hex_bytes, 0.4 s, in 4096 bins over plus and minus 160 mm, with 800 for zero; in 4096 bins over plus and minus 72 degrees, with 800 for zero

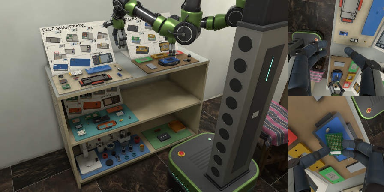R 181 542 1441, 1 100 -1, 0 -1 -100, 23, tips 0 -20 129, 12 20 131, -12 20 131. L -138 386 1195, 0 100 0, -52 1 85, 39, tips 0 28 145, 12 -28 147, -12 -28 146. Base. Camera 1365, 0 52 86, 100 0 0

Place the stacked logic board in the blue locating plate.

78D84C8DC80680C5FAEF1800800800800800800800800800800800800800800800B19800800800800800800800800800800800800
